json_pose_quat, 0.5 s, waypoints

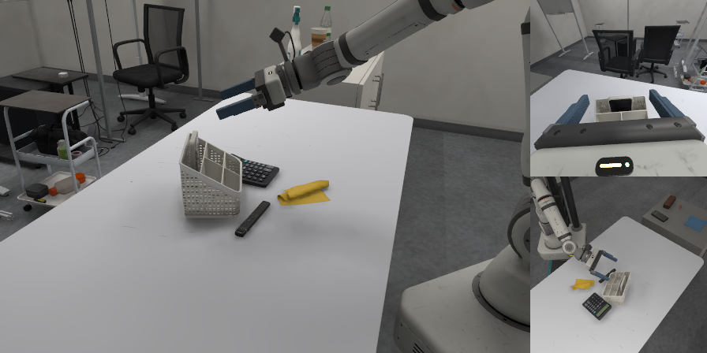R 521 398 229, 36 85 -38, 92 -39 1, 110. Camera -256 676 493, 80 -38 -46, -42 -91 3
{"arm": {"position": [0.521, 0.398, 0.229], "rotation": [0.306, -0.689, -0.462, -0.467], "gripper": 0.110}}

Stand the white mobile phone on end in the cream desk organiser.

{"arm": {"position": [0.521, 0.398, 0.232], "rotation": [0.309, -0.689, -0.460, -0.467]}}
